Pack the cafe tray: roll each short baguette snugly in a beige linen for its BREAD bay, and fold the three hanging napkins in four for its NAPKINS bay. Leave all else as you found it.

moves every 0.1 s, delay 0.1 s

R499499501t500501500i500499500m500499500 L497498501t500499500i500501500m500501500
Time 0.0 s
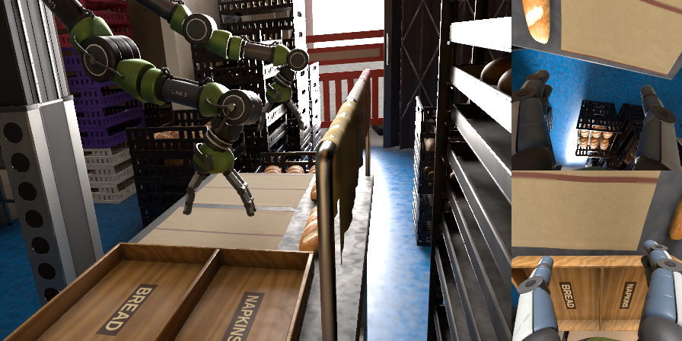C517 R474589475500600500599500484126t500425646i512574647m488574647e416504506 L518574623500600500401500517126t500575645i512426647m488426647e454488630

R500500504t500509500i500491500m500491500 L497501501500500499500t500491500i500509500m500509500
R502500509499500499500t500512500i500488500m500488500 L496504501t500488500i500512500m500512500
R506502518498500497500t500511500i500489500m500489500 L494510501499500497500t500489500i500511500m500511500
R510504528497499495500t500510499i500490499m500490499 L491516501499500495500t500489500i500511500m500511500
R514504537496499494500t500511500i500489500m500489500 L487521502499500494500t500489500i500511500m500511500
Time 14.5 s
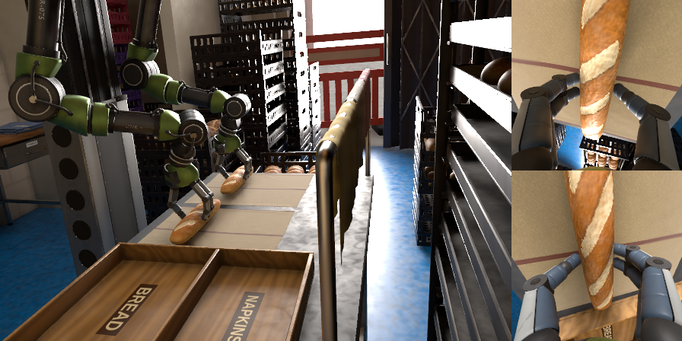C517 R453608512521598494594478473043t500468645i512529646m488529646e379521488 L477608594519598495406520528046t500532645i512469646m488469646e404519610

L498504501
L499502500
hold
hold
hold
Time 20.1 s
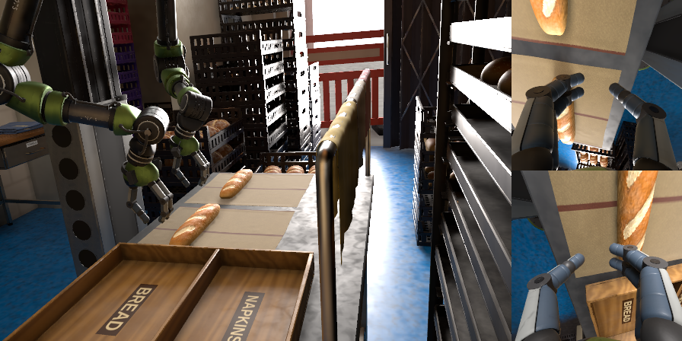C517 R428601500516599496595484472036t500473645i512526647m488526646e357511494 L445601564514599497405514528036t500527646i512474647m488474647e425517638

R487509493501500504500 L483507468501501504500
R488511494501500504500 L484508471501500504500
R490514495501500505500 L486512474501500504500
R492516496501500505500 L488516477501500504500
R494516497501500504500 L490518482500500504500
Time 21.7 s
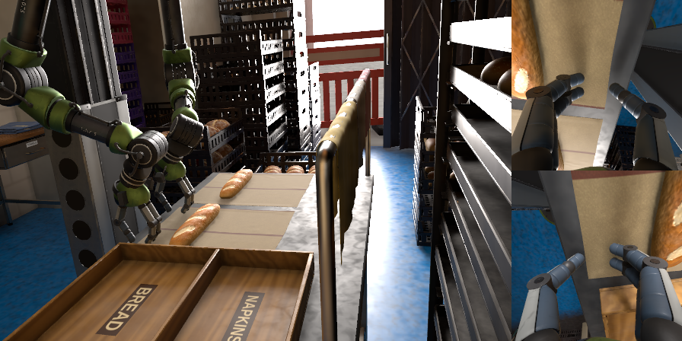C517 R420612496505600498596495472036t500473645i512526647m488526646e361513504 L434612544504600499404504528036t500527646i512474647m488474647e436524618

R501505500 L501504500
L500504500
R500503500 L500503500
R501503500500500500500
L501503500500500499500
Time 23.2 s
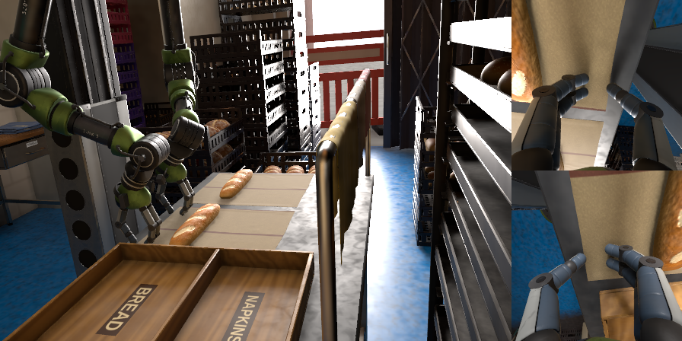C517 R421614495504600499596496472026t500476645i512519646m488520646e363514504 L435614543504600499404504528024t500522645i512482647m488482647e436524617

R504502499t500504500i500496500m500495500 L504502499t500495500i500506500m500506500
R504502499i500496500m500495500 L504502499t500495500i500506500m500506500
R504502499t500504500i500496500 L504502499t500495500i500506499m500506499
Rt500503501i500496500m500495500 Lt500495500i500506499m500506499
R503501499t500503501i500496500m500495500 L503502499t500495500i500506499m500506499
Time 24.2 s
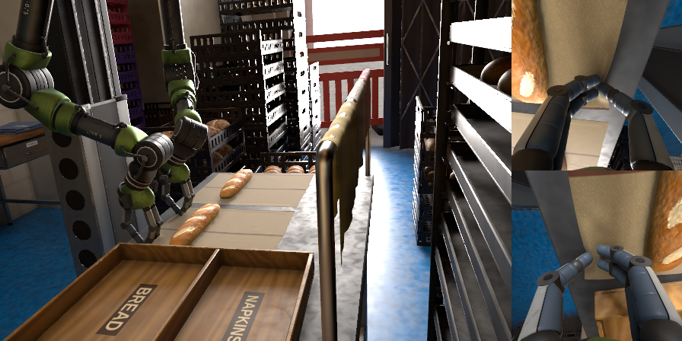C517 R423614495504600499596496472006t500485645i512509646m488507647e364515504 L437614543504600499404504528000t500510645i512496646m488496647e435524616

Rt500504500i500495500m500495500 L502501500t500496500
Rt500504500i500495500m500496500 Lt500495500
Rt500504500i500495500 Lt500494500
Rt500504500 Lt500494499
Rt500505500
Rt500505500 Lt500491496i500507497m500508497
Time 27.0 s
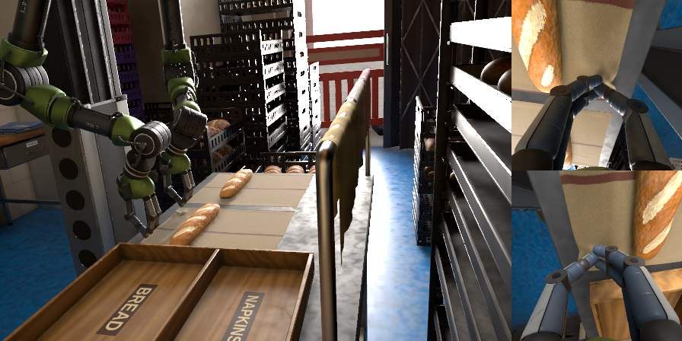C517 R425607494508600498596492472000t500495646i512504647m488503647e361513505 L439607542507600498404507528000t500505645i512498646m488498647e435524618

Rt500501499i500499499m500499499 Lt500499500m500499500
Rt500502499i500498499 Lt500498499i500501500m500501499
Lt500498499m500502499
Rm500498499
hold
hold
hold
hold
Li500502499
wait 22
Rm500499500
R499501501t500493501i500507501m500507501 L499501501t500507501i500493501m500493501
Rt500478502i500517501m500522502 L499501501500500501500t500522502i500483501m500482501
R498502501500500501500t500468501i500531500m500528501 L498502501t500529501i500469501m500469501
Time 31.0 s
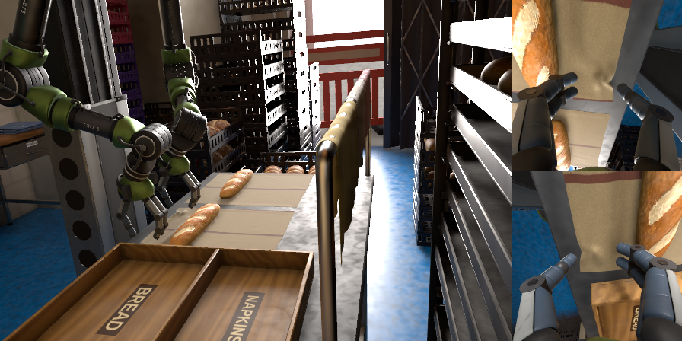C517 R424608494506600498596494472058t500462646i512537647m488537647e362513505 L438608542505600498404505528058t500538646i512463647m488464647e435524618

R499503501500500501500 L498504501500500501500m500499500
R498503501500500501500 L498503501
R498504501 L498503500500500502500
R499504500501500502500 L498503500
R499504500 L499504500
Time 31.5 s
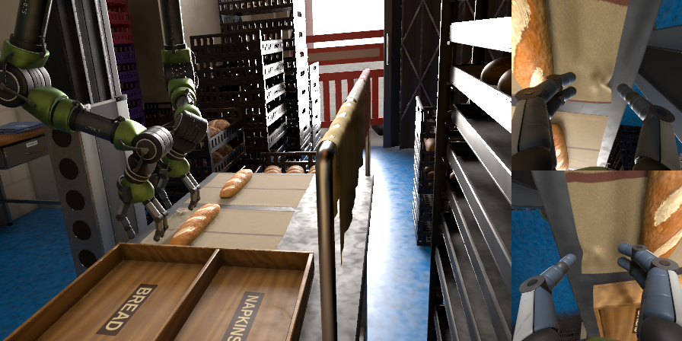C517 R423610495504600499596496472060t500461646i512538647m488538647e362514504 L437610543503600498404503528060t500539645i512462647m488462647e435524618

R499504500 L499504501501500501500
R498504501500500501500 L499504501
R499503501 L499503500
R499503501 L499503500
hold
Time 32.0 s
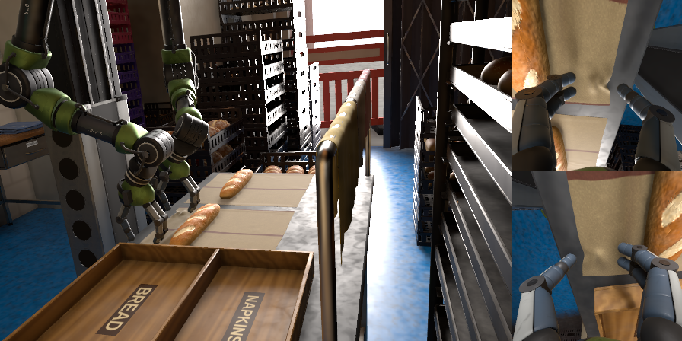C517 R423611495502600499596497472060t500461646i512538647m488538647e364514504 L437611543502600499404502528060t500539645i512462647m488462647e435524616

L500502501500500501500
R500501500
hold
hold
hold
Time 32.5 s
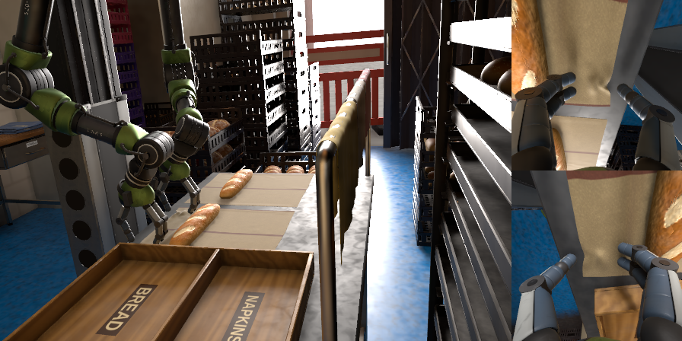C517 R423612495502600499596498472060t500461646i512538647m488538647e364514504 L437612543501600499404501528060t500539645i512462647m488462647e435524616

R500501500500500501500 L500501500
R500502500 L499502500
R500503500 L499503500
R500504501 L500504500500500499500
R500504501 L500504500
R499503501501500501500 L500504500
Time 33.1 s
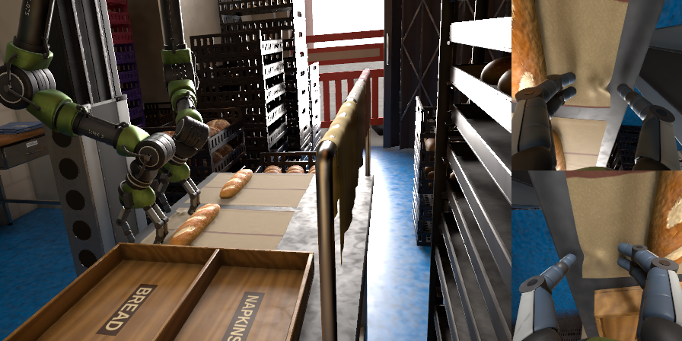C517 R423613495501600499596498472060t500461646i512538647m488538647e365515504 L437613543501600499404502528060t500539645i512462647m488462647e435524616

R499502500
L500501501
hold
hold
R500501500t500508500i500492500m500492500 L500501501500500501500t500492500i500508500m500508500
R500502500500500501500t500512500i500488500m500488500 Lt500488500i500512500m500512500
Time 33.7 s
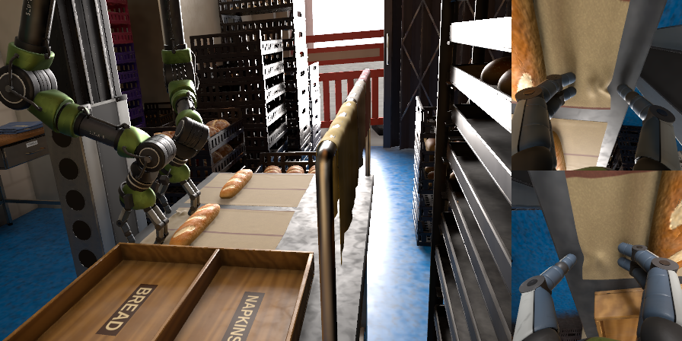C517 R423614495501600500596499472060t500461646i512538647m488538647e366515504 L437614543502600499404502528059t500539645i512462647m488462647e435524615

R501502500t500512500i500488500m500488500 L501502500501500501500t500488500i500512500m500512500
R501502500t500512500i500488500m500488500 L502502500t500488500i500512500m500512500
R502502500500500501500t500503499i500498500m500498500 L502502500t500497500i500503500m500502500
R502502499t500506498i500496499m500496499 L502502500t500494499i500505499m500505499
R502502499t500509497i500494498m500494498 L502502500t500492498i500507499m500506499
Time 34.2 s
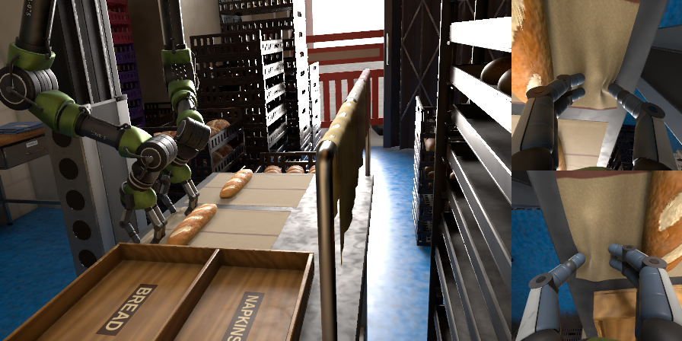C517 R423614495500600500596500472032t500475646i512524647m488525647e366516504 L437614542500600500404500528032t500525645i512476647m488476647e435524615

R502501499m500494499 L503501500m500506499
R502501499t500505499 L503501500i500505499m500505499
R503500500t500503500i500497500m500497500 L503501499t500496499i500504499m500504499
R502500500i500497500m500498500 L503500499i500504500m500504500
R502500500t500502500m500498500 Lt500498500i500502500m500502500
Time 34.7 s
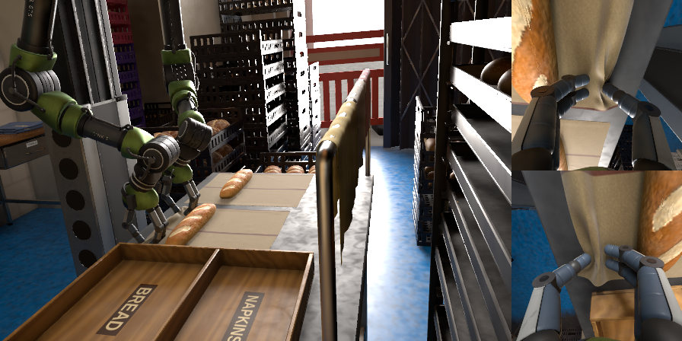C517 R424614494500600500596500472018t500484643i512518645m488519645e368516504 L438614542500600500404500528017t500517643i512482645m488483645e435525614

R502500499t500502500i500498500m500498500 L502500499t500500501
R503500499t500501500 L502500499i500500501m500500501
Rt500499501i500500501m500500501 L503500499t500501501m500499501
R503500500 L503500500t500501501i500499501
Rt500498501i500501501m500502501 L503500500
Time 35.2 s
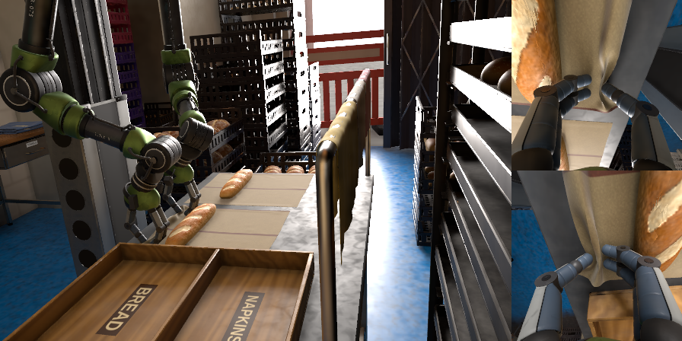C517 R425614494499600500596501472013t500486643i512516645m488516645e369517504 L439614542500600500404500528014t500516644i512485645m488485646e435525613

R503500499 L502501500
Ri500502501 L502501500t500501500
Rt500498501
hold
hold
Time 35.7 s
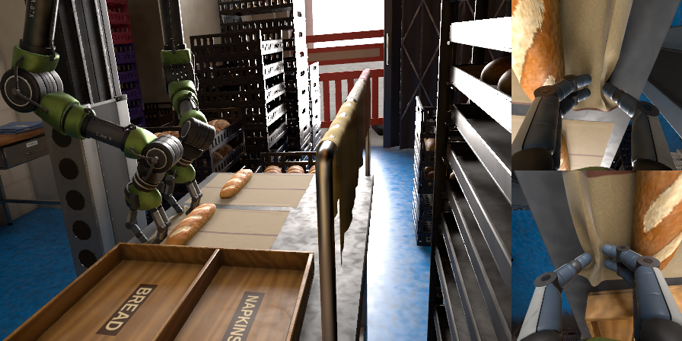C517 R426614494499600500596501472016t500484644i512516645m488517645e369517504 L440614542500600500404500528016t500517645i512484646m488484646e435525613

Ri500502501
Rt500501500i500501501 Lt500499500
Rt500504499i500498500m500498500 Lt500496499i500502500m500503500
Rt500506498i500497499m500496499 Lt500493498i500504499m500504499
Rt500506498i500496499 Lm500504499
Rm500496499 Lt500496499i500503499m500503499
R501500500 Lt500497500i500503500m500503500
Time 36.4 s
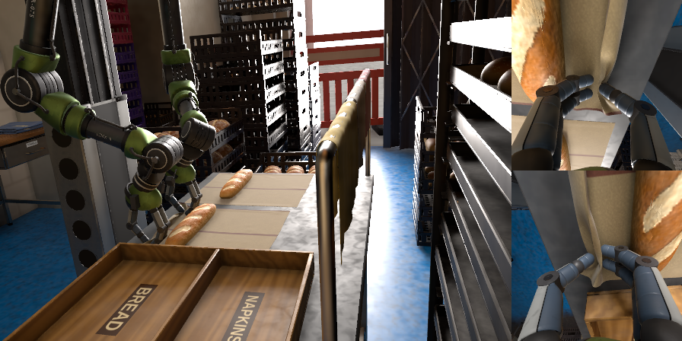C517 R426614494499600500596501472008t500489643i512513645m488514645e369517504 L440614542500600500404500528007t500511643i512487645m488488645e435525613

Rt500502500i500498500 Lt500498500m500502500
Rm500498500 Lt500498500i500502500m500502500
L500500500500500501500t500498500i500502500m500502500
Rt500502500i500498500m500498500 Li500502500m500502500
Rm500498500 Lt500498500i500502500m500502500
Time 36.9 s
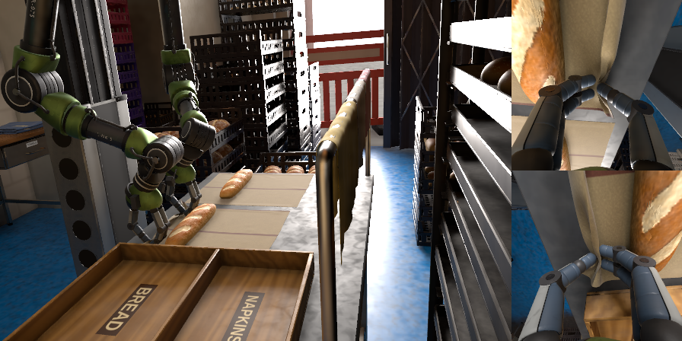C517 R426614494499600500596501472003t500491643i512511645m488512645e370517504 L440614542500600500404500528001t500509643i512490645m488491645e435525613

Ri500498500 Lt500498499i500503499m500503499
R501500500t500502500i500498500m500498500 Lt500498499
hold
Ri500498500m500498500
Rt500502500i500498500m500498500 Lt500499500i500501500m500501500
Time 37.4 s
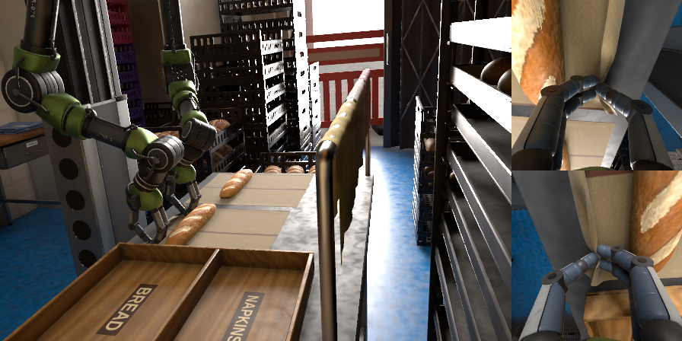C517 R427614494499600500596501472000t500493643i512509645m488509645e370517504 L440614542499600500404499528000t500507642i512493644m488493644e435525612

hold
Rt500502499i500498499m500498500
Rt500502499i500497499
Rm500498500 Lt500498500i500501500
Lm500502500
L499500501
R499498501t500502499 L499499501i500502500
R499496501500500499500 L500497501500500499500t500498499m500503499
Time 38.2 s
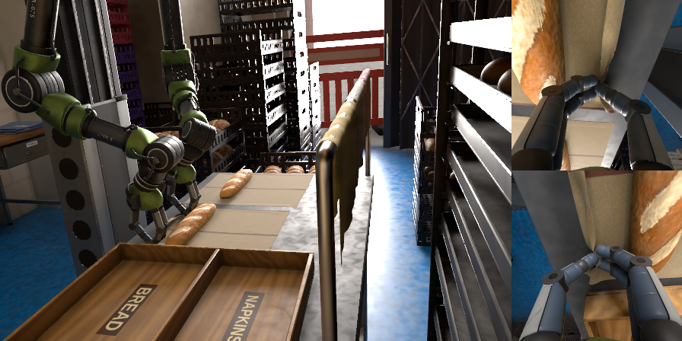C517 R427614494499600500596501472000t500494643i512508645m488507645e370517504 L440614542499600500404499528000t500506643i512493645m488493645e435525612

R500493500 L500494500
R501491500500500498500 L501491500499500498500t500498499i500502499
R501489500499500498500 L501489500499500497500
R501488500499500497500 L502487500499500497500
R501487500499500497500 L503486499499500497500
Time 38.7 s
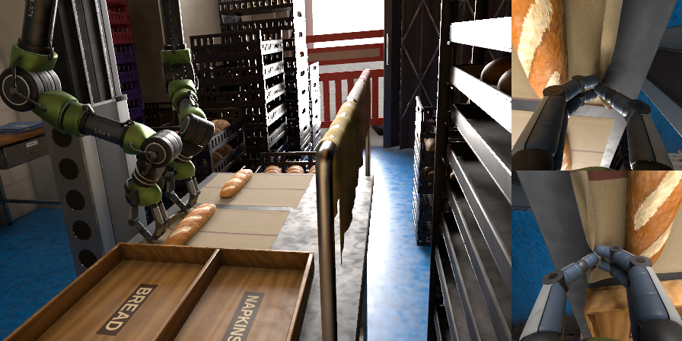C517 R427611494502600500596498472000t500494643i512507645m488507645e368516504 L441611542502600500404502528000t500505643i512494645m488495645e435525614

R503486499499500497500 L504486499499500496500
R504486499499500496500 L505487498499500496500
R506487498499500496500 L507487498499500496500
R509487497499500496500 L509487497498500496500
R511488497498500496500 L510488497498500496500
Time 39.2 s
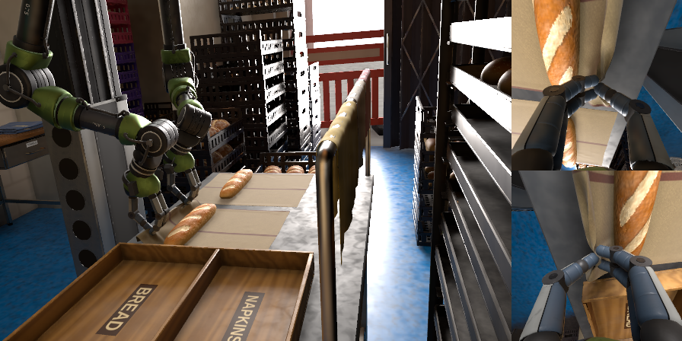C517 R429605493507600498596493472000t500494643i512507645m488507645e364515505 L443605541507600498404508528000t500505643i512494645m488495645e434524617

R512490497498500496500 L511490497499500496500
R512492497 L512492497499500496500
R513494496499500498500 L513494496
R513495496500500498500 L514495496499500498500t500498500
R514496495500500498500 L514496495499500498500t500503503i500499502m500499502
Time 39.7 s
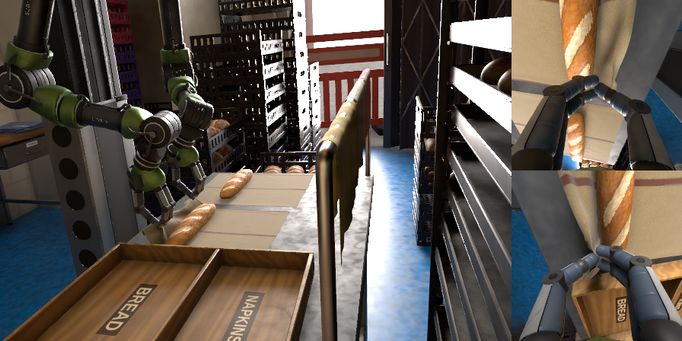C517 R434601492511599496595488472000t500494643i512507645m488507645e365515504 L448602539513599496405513528000t500505643i512494645m488495645e434524617

R515497495499500498500 L514496495t500501503i500501502m500501502
R515498495499500498500 L515497495500500498500t500500502
R515498496 L515498496t500499500i500501500m500501500
R514499496 L515499496t500494497i500504498m500504498
R510499497 L510500497500500499500t500492496i500506497m500506497
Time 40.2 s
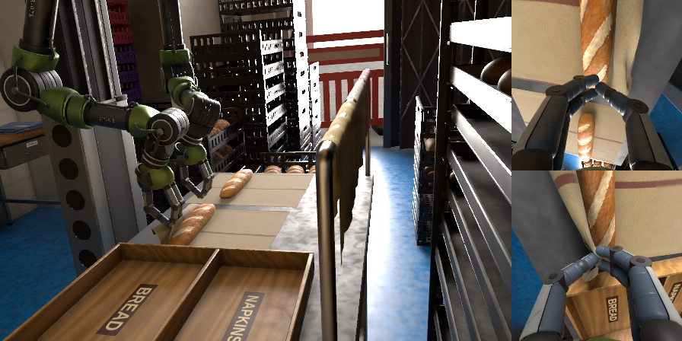C517 R441600490514599496595485472000t500494643i512507645m488507645e369517504 L455600538515599496405515528000t500506645i512495646m488495647e434524614

hold
L501500500t500498500i500501500m500502500
Li500501500
Lt500499500m500501500
L498500501t500505500i500495500m500496500
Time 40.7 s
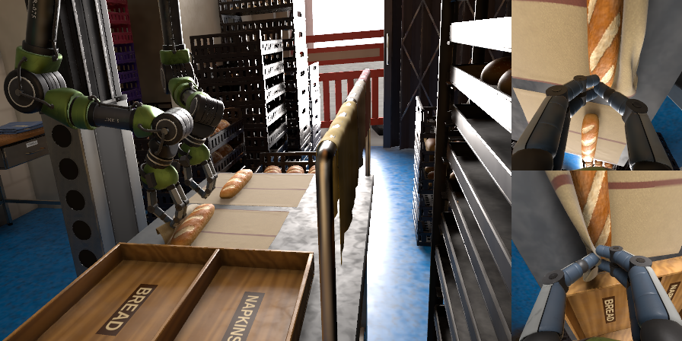C517 R443600489514599496595485472000t500494643i512507645m488507645e371518504 L457600537515599496405516528000t500505645i512495646m488496647e434525613

L496500501500500501500t500515500i500486500m500486500
L493500502t500519501i500481501m500484500
L491500502500500502500t500517500i500484500m500483500
L489501503i500490500
L487501503501500502500t500504500
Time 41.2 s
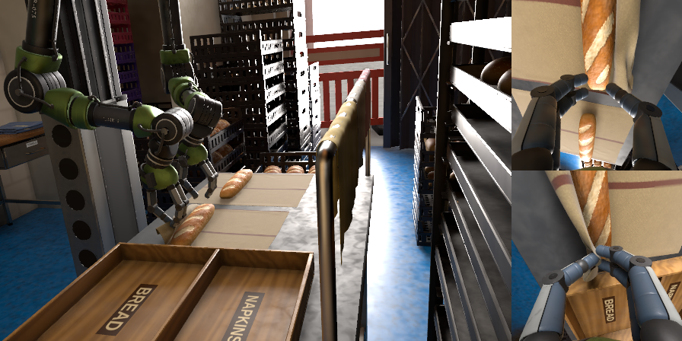C517 R443600489514599496595485472000t500494643i512507645m488507645e371518504 L454600537514599496405514528028t500524646i512478646m488479646e434525614

L487501503501500502500
L487502502501500503500
L488503502
L488503502500500503500
L489503503501500503500
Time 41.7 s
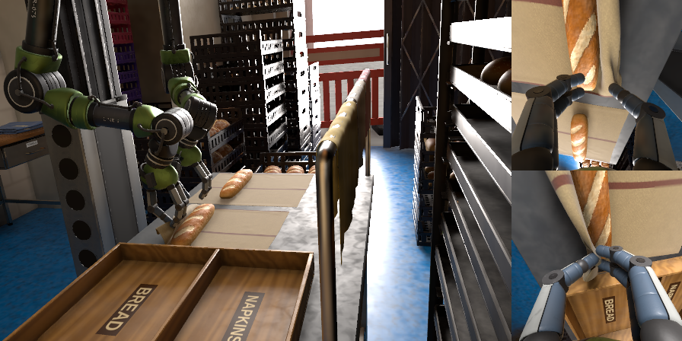C517 R443600489514599496595485472000t500494643i512507645m488507645e371518504 L449601538511599497405511528034t500526646i512475646m488475646e434524615

L489504503
L489506502501500503500
L489508502
L492510501501500503500
L495511501
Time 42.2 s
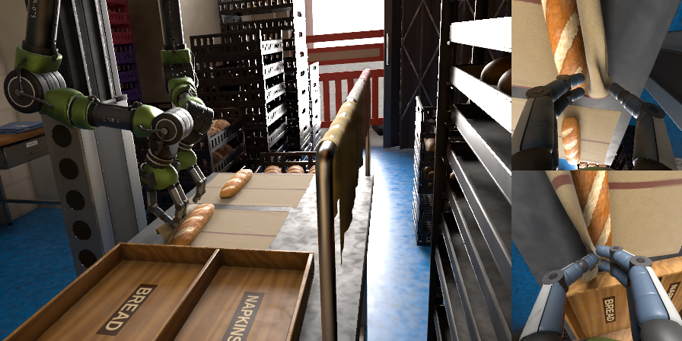C517 R443600489514599496595485472000t500494643i512507645m488507645e371518504 L444604539507600498404507528034t500526646i512475646m488475646e435524615

L497512500500500502500
L499512500500500502500
L500512500
L500511500
L500510501
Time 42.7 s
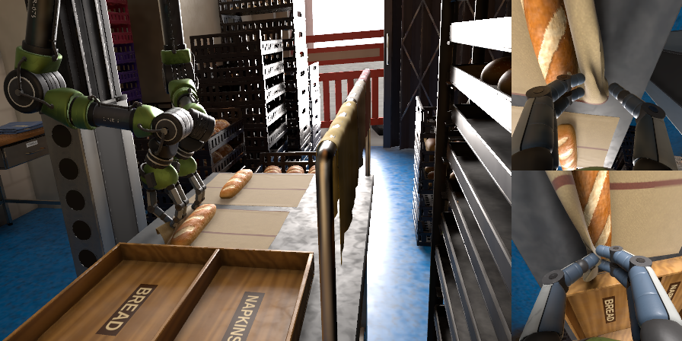C517 R443600489514599496595485472000t500494643i512507645m488507645e371518504 L443609539504600499404504528034t500526646i512475646m488475646e435525613

L500509501
L500507501500500501500
L500505500
Li500499501
hold
